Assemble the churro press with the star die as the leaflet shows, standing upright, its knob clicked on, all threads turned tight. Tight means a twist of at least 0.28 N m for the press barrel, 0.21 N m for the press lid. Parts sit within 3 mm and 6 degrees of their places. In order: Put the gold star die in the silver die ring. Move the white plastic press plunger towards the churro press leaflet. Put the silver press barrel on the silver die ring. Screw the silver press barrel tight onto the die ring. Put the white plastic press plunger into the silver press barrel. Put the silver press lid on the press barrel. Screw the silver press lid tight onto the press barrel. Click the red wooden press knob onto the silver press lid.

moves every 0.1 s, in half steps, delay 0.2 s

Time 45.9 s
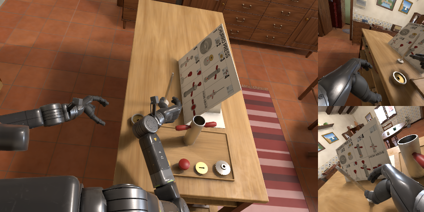C551 R547697416498536593600502501030t515524624i523570626m507569625r490541563l478540556e548698299 L481710400577564503504500400082t515502624i523405626m506405625r490460566l479461560e376673336

hold
Rr500500501l500500501
hold
hold
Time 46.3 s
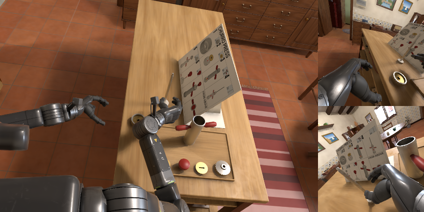C551 R547697415498536593600502501030t515524625i524569626m506570625r490541565l478540559e548699299 L481710400576564503504500400082t515502624i523405626m506405625r490460566l479461560e376674336

R501488498497490497500t500497500i500503500m500503500l501499501 L515496497506500502500t500498500i500502500m500502500
R506478502493480496500t500491500i500509500m500508500 L532494496512502505500t500493501m500503500r500500499l500500499
R513466506487468494500t500486500i500514500m500513500e576444495 L554496496504500501500t500499500m500502500r499500500l501500500
R519456509482456490500t500486500i500513500m500513500 L562496498494498498500
R519446509479446487500m500509500 L559498499491498495500
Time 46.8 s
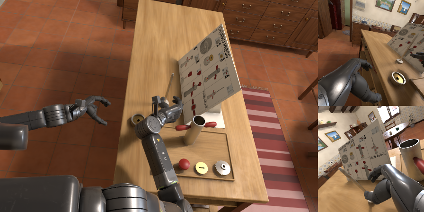C551 R547695416491539591600501510041t515519625i524575626m506575625r490541566l479539560e556693298 L485710400575566505503504400076t515498625i523406626m506407625r490460566l478461559e382675336

R518446510478440486500 L547498501t500501500
R519444509478438486500e606334500 L540506503r501500500e544496507
R519450506479438484500e590316504 L538512502500500500500e545490510
R520458501485446484500e561328506 L540516500e546486511
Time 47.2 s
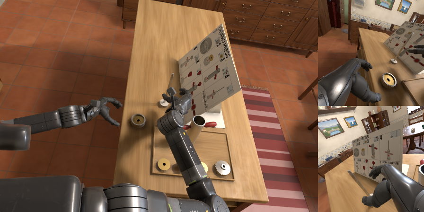C551 R551686418463554576589497546063t515507625i524586626m506586625r490541566l479539560e577668298 L497710400577564503504500400078t515500624i523407626m506407625r490460566l479461560e392675337

R520468499488456487500 L540516500e549492505
R521474497489462488500 L540516500
R522474496492462488500 L535514499
R521478494493464486500 L530510499
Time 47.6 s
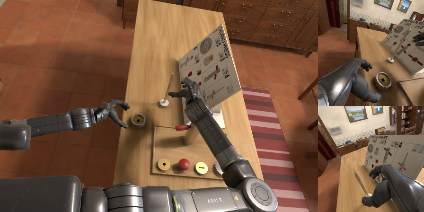C551 R554679417446566552566496575064t515507625i524586626m506586625r490541566l479539560e586639299 L506713401577564503504500400078t515500624i523407626m506407625r491460566l479461560e401673338

R519480493495464485500 L527508500
R519484490493460483500 L527508500
R523484486493452481500 L526508501
R529484482496444478500 L524506500
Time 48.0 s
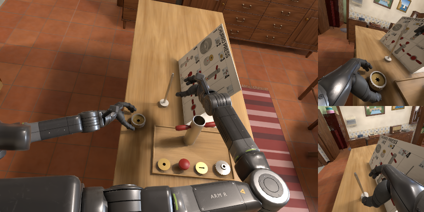C551 R559676416441573534545495589064t515507625i524586626m506586625r490541566l479539560e586637300 L513716401577564502504500400078t515500624i523407626m506407625r491460566l479461560e408674337

R532488478497440476500 L514502499
R534492474498438475500
R532494469500438473500
R533494468501438472500 Lm500499500
